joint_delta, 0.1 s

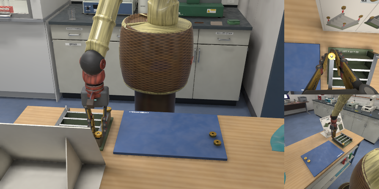R joints 95 49 29 63 0 39 157, -34 -689 78, 0 0 -100, -95 -30 0, 26. Torso joints 421. Base. Camera 407 -1542 749, -27 84 -48, 95 30 0

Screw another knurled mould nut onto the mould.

R500501499499501501585512 B500500500
